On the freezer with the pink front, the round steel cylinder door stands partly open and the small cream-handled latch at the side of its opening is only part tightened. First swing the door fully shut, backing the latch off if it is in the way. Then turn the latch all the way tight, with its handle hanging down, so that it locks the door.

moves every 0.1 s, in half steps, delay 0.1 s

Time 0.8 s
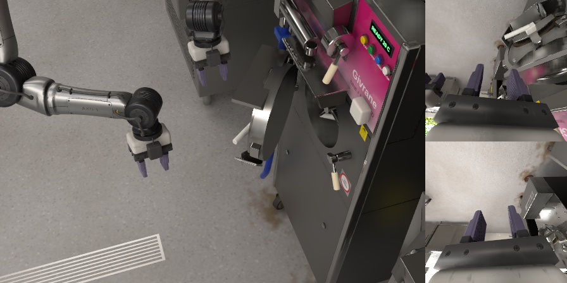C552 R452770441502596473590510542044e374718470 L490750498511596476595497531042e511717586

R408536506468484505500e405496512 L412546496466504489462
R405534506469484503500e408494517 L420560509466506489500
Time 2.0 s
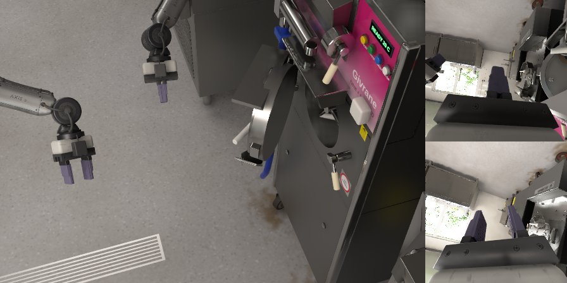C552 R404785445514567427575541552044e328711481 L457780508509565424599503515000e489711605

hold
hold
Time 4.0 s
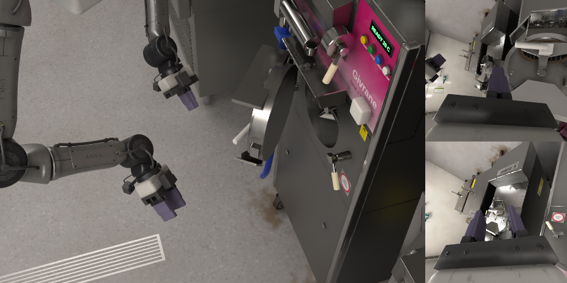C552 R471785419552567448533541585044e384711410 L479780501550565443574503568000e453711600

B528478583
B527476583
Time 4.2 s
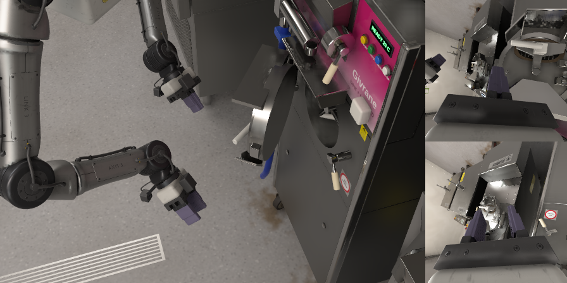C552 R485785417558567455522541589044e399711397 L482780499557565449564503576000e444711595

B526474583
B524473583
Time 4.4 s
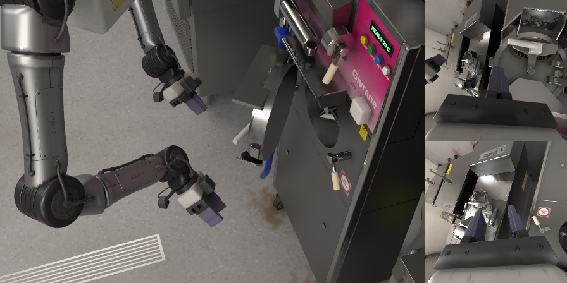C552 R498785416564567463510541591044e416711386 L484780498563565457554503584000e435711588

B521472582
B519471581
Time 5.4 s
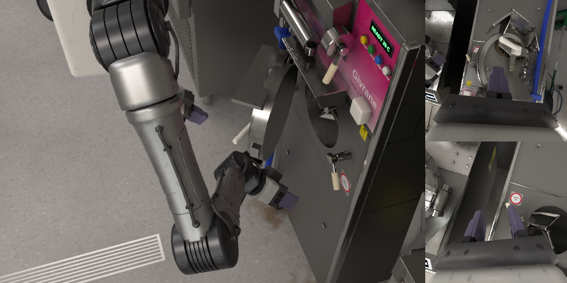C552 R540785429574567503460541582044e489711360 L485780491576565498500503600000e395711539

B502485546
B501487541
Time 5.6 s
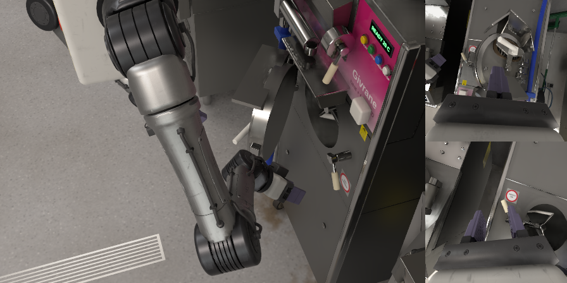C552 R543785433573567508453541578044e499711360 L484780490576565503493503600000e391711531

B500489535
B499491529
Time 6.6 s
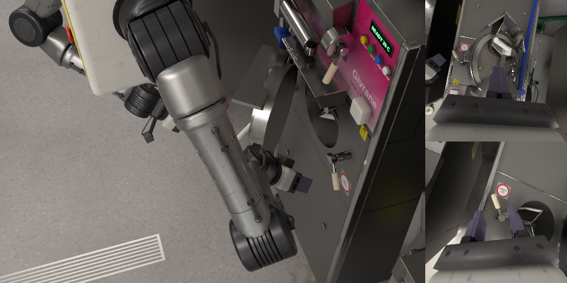C552 R547785440572567518444541572044e515711362 L481780489575565513480503598000e383711516

R513508504500498494500 L514506500501502493500
R526516511500496489500 L531514499504504487500
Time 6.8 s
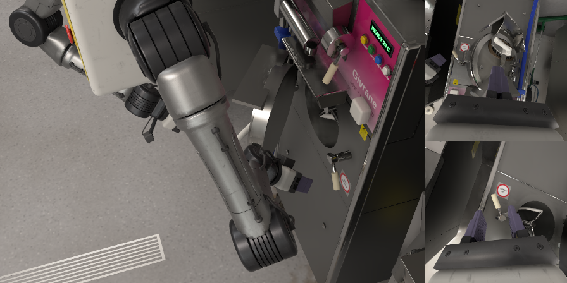C552 R548785440572567518444541572044e515711362 L482780489575565513480503598000e383711516

R541524518500492480500 L550522500504504482500
R554530521500490477500 L562526502505506474500
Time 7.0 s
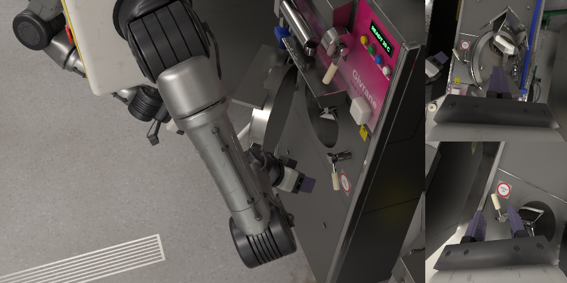C552 R551788441575563519445544571044e515712364 L486782489579560513482503598000e385713515

R557532524499490475500 L568526501507508473500
R559530526499490475500e512516553 L568524501507508473500
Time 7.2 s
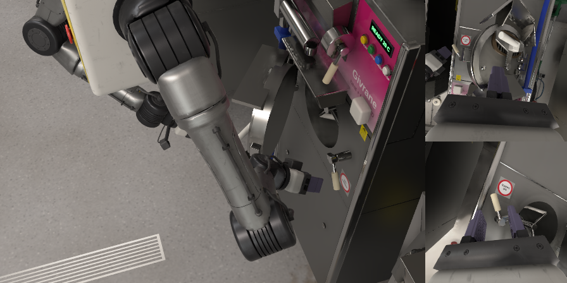C552 R558791444580556522447550568044e515714369 L493785489585551512485502599000e390716513

R557528524499488475500e515514556 L567522503505506472500
R558524523501488476500e513512559 L565522504505506474500
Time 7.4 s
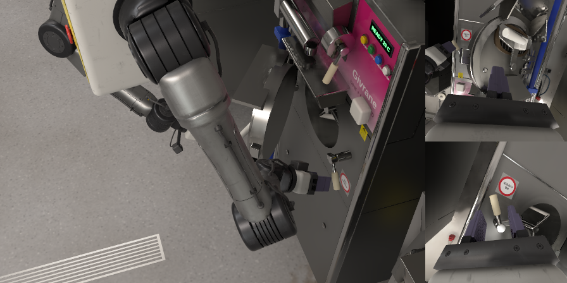C552 R564795447584547525449555566044e516716375 L501788489590541511488501599000e399720516

R550524517500492483500e510510556 L560518504504506482500
R544520515500498492500 L551516505503504489500
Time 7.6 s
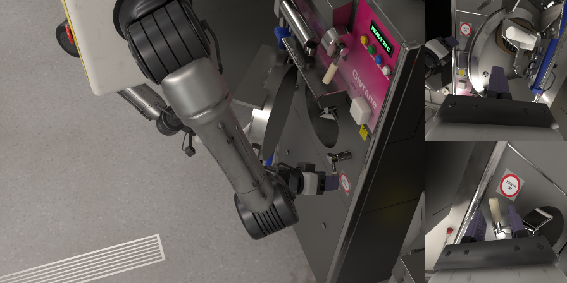C552 R571797449587540529451559564044e518718381 L508790490594533509490500599000e408724519

R533516512 L540514502
R524512507500500500500 L528510499
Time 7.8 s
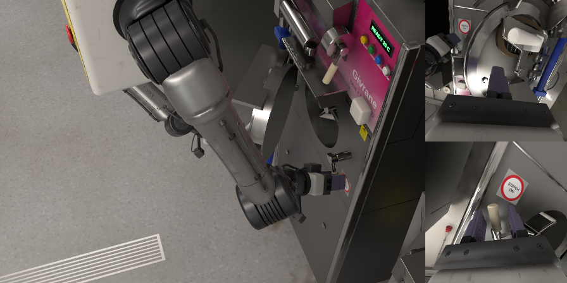C552 R575799451588538529453560564044e519718387 L513792490595529509491500600000e415726521

R513506504 L513504498
L503502500
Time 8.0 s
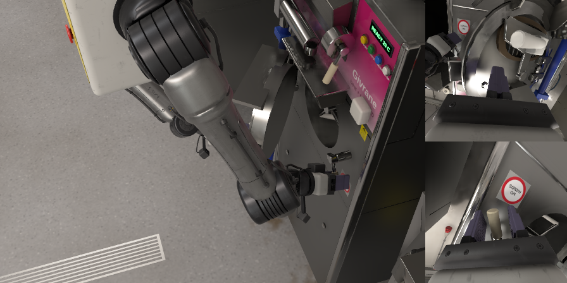C552 R577801451588538530452560564044e519719390 L516793490595529509491500600000e419727520

L499500501
hold
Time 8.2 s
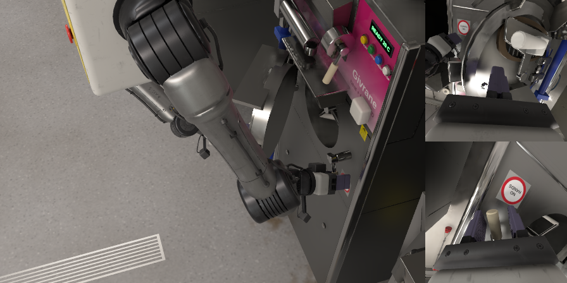C552 R577801452588538530452560564044e520719391 L516793490595529509491500600000e419727520

R500500497500500500460
R499500499500500500460
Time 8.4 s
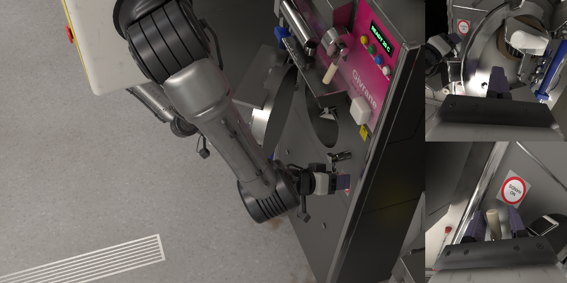C552 R578801452588538530452560564044e520719391 L516793490595529509491500600000e419727520

R500500500500500500460
hold
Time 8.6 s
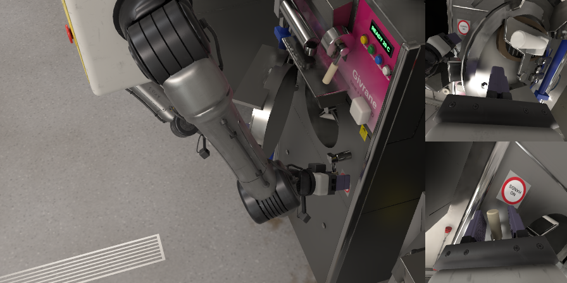C552 R577801451588538530452560564044e520719390 L516793490595529509491500600000e419727520

R500500500500500500460
R500500500500500500467
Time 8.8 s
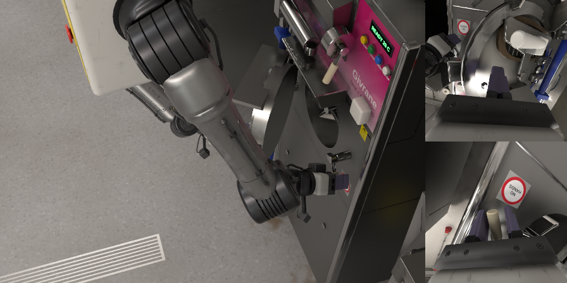C552 R577801451588538530452560564029e520719390 L516793490595529509491500600000e419727520

hold
hold
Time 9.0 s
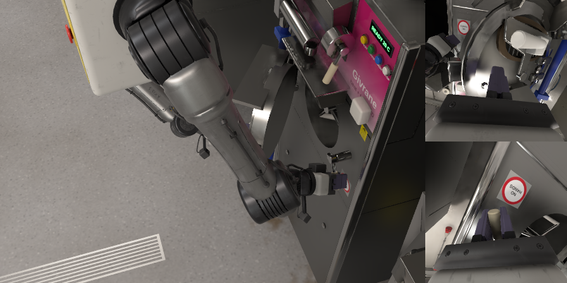C552 R578800451588538530452560564018e520719390 L516793490595529509491500600000e419727520

R499502501496500499500
R499500499490500496500
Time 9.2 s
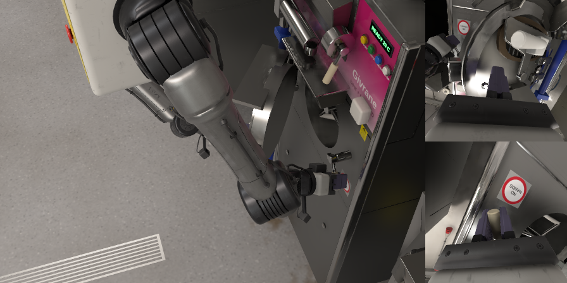C552 R578800451588538530452560565017e520718390 L516793490595529509491500600000e419727520

R497496494483498495500 L500500500
R497490492473498493500 L506498494
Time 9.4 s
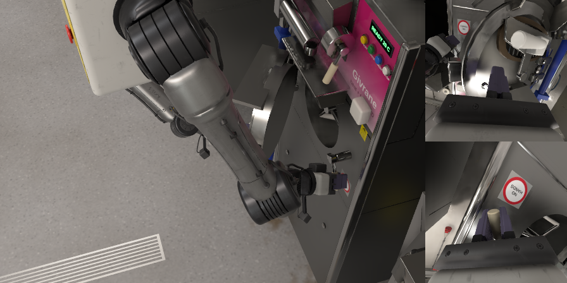C552 R578800451588538528453562562017e520718390 L516793490595529509491500600000e419727520

R495486487467498491500 L515496487
R494484489464500488500 L526496481
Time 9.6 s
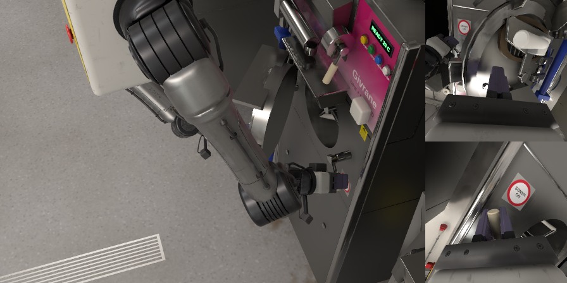C552 R578799449589539525454570555017e520718389 L517792489595529509491500600000e419727520

R494482489464500488500 L536498479
R494482492466498489500 L550500476
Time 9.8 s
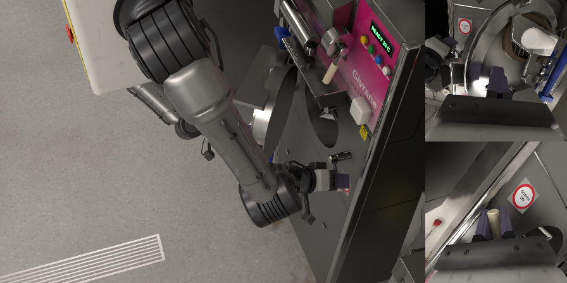C552 R579797448590538519457578546017e520718388 L520792488595529509491500600000e421727518

R494482492466498489500 L562500473
R493480493466498489500e507496498 L567500476500502500500
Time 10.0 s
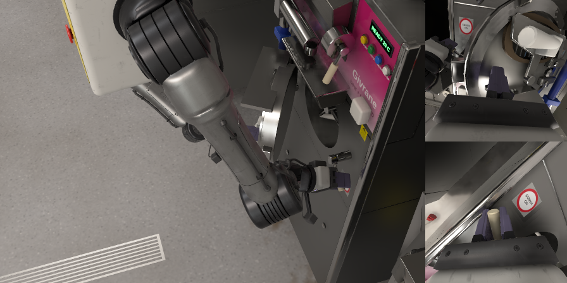C552 R579795446592537515460585535017e520718387 L526792485595529509491500600000e426728515

R494480494464498488500e508496500 L567500479
R493480496466498489500 L568500484500502500500
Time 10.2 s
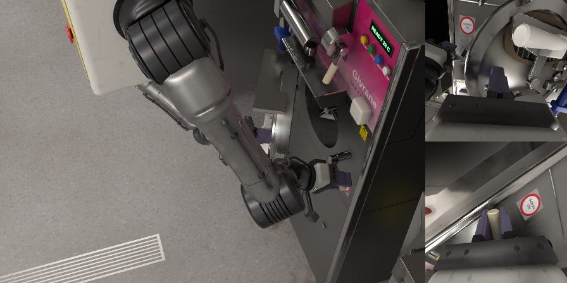C552 R579793445593536510463590523017e521717387 L534792483595529508492500600000e432729512

R491480497467498488500 L569500489
R493482499473498491500 L569500494500502500500
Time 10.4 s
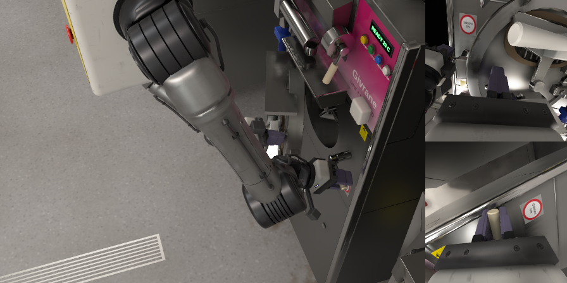C552 R579791445594533506466593512017e522717387 L541792481595529508492500600000e439729510

R492486500481498493500 L566500497
R490492502490500496500 L559498502500502500500
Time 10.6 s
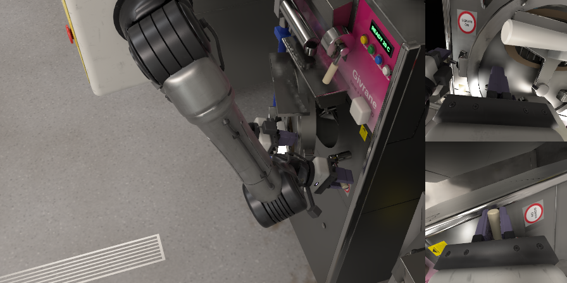C552 R580790444595531503469595503017e522717387 L549792481595529507493500600000e447729509

L552498503
L545500505500502500500
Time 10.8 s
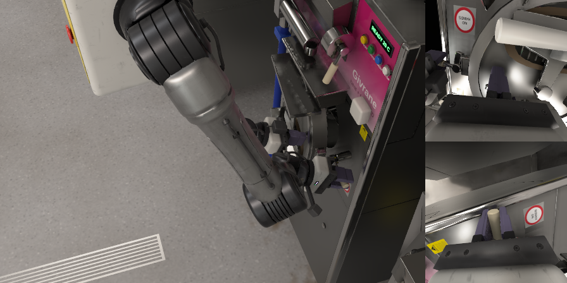C552 R580789444595530502470595500017e522717387 L555792481595529507493500600000e454728508

L537500505
L526500505
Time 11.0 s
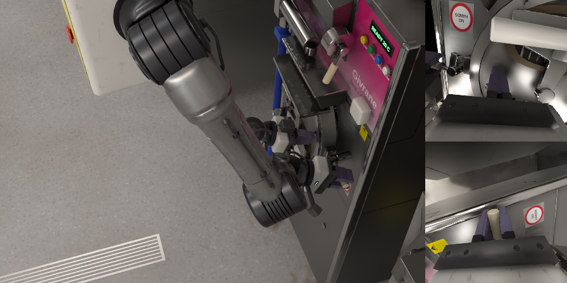C552 R580789444595530502470595500017e522717387 L560792481595529506494500600000e459726508

L516500504
L509500503
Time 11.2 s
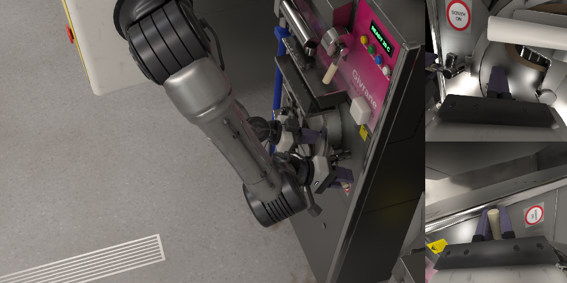C552 R580789444595530502470595500017e522717388 L563792482595529506494500600000e463725507

hold
hold
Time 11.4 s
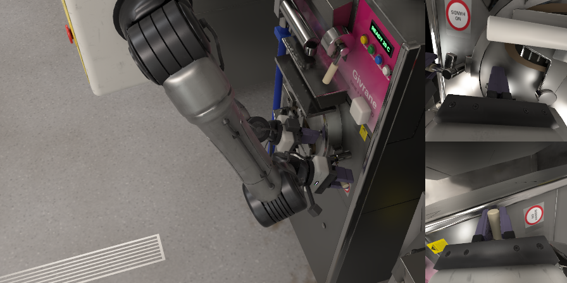C552 R580789444595530502470595500017e522717388 L563792482595529506494500600000e464725507

R490504504507500501500
R490508504516500504500
R490514507527500507500
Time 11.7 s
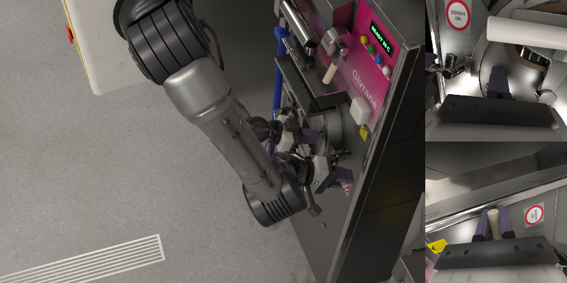C552 R580789444595531502469595501017e522717388 L563792482596529506494500600000e464725507

R489520509536500509500
R489520512538500509500
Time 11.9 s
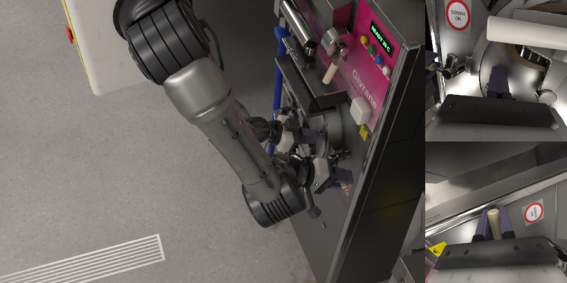C552 R579791444594532505467594509017e522717387 L563792482596529506494500600000e464725507

R488520513538500509500
R488520513538500509500
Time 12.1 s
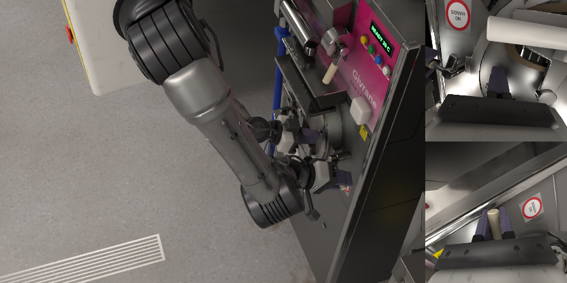C552 R579793445593535509464591522017e521717387 L563792482596529506494500600000e464725507

R488518516537500511500
R486518517537498511500e499500504
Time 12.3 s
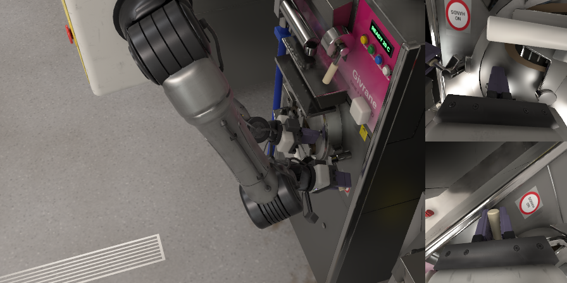C552 R579795446592537514461585534017e520718387 L563792482596529506494500600000e464725507

R486516517538500512500
R486516520537500511500
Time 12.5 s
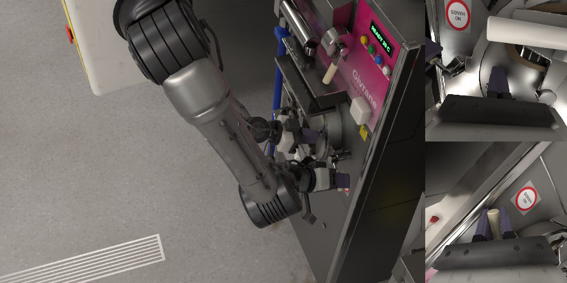C552 R579797448591538519458579545017e520718388 L563792482596529506494500600000e464725507

R486514520537500511500
R485512522537500511500
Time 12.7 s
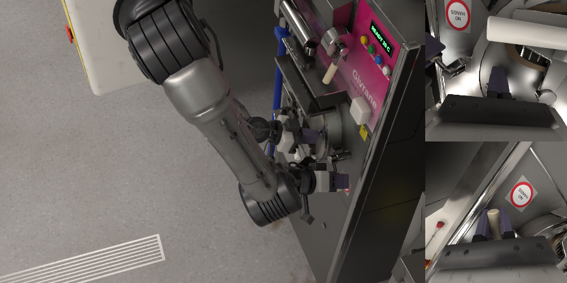C552 R578799449589538524455570555017e520718389 L563792482596529506494500600000e464725507

R485512522537500511500
R486510523538500512500
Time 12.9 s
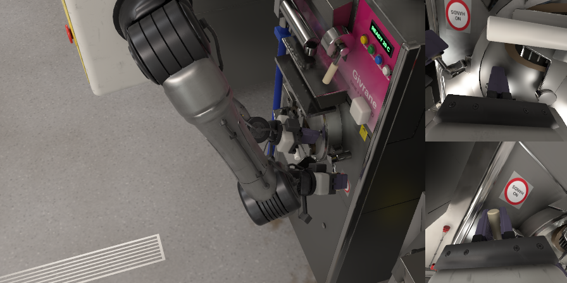C552 R578800451588538530452561563017e520718390 L563792482596529506494500600000e464725507

R485508524537500511500
R485508524537500511500
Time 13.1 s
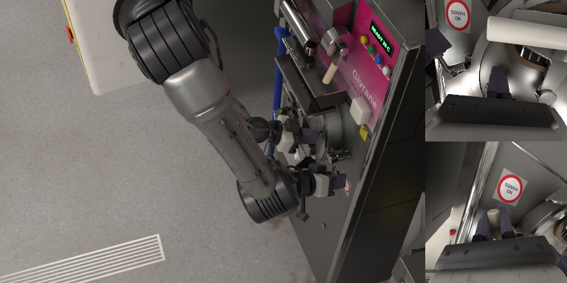C552 R577801453586537535450549571017e519719391 L563792482596529506494500600000e464725507

R485506524537500511500
R485504524537500511500
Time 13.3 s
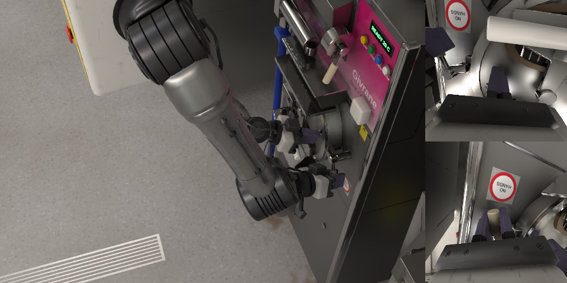C552 R576802455585535540448537577017e519719393 L563792482596529506494500600000e464725507

R485502524537500511500
R486502520530500509500
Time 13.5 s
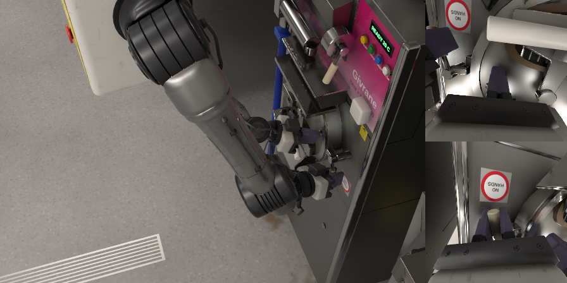C552 R576803457583533545447525581017e519720395 L563792482596529506494500600000e464725507

R488500516521502507500
R489500512511502503500
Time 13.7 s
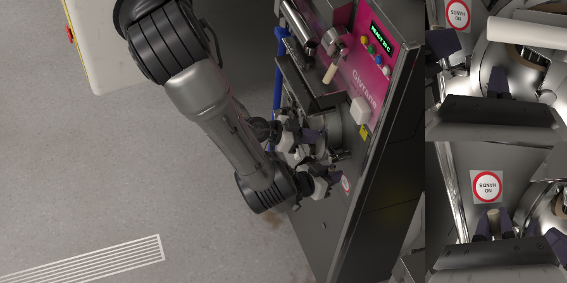C552 R575803459582530549446514583017e519720397 L563792482596529506494500600000e464725507

R489500509510500504500
hold
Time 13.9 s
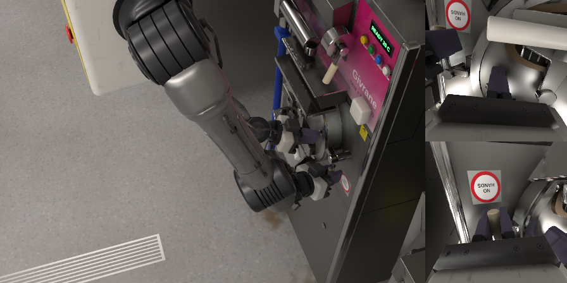C552 R575803459583529548447513584018e518720398 L563792482596529506494500600000e464725507

hold
R489500509507500504526
hold
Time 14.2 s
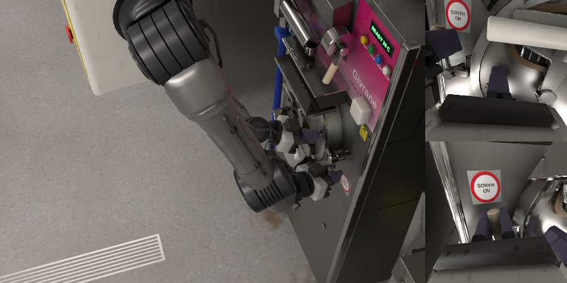C552 R575803459582529549447512584018e518720398 L563792482596529506494500600000e464725507

hold
hold
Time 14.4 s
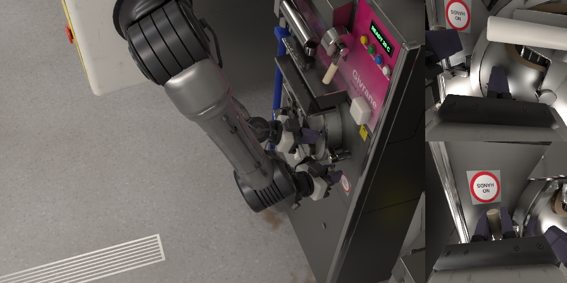C552 R575803460582529549446511584025e518720398 L563792482596529506494500600000e464725507

hold
hold
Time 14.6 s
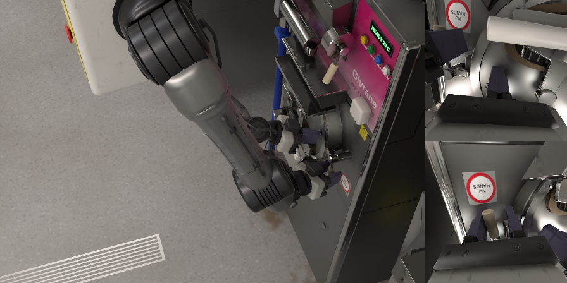C552 R573803460582529549446509584042e518720398 L563792482596529506494500600000e464725507

R500498500 L501500501499500501540
R484492490 L483494500499500501540
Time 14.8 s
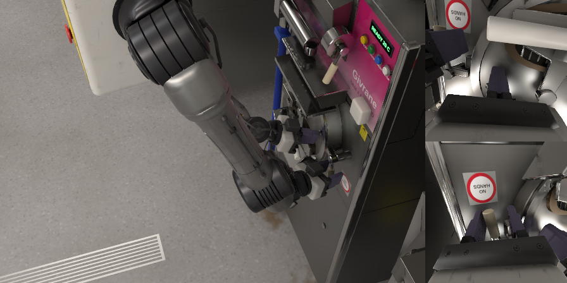C552 R573803460582529549446509584044e518720398 L563792482595529506494500600000e464725507

R464486477 L459486499500500500540
R436480460e489494425 L425482495500500500540e398520508
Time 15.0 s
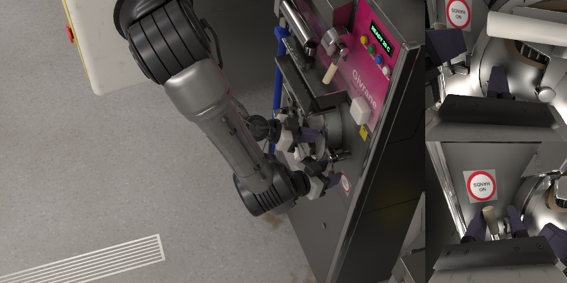C552 R572802459582529549446509584044e517720395 L561791482595529506494500600000e462726508

R417474451 L404474494500500500540e376518505
R413470447 L397470495500500500537e373508506
